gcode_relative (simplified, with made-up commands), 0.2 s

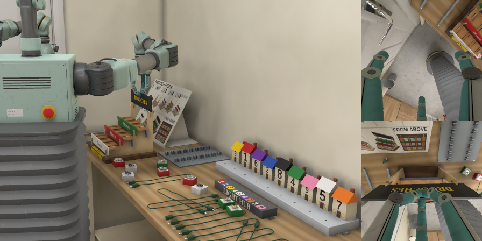R 571 -368 260, -1 0 -100, -99 17 1, 0, tips 0 -6 145, 5 2 145, -10 6 146. L 615 70 340, 0 0 -100, 0 -100 0, 142, tips 0 82 147, 71 -41 147, -71 -41 147. Base. Camera -1576 -348 666, 97 -9 -24, -9 -100 1

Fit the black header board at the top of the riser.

T1 G91 G1 X0.9 Y0.4 Z-4.0 A0.0 B0.0 C0.0 S35.5
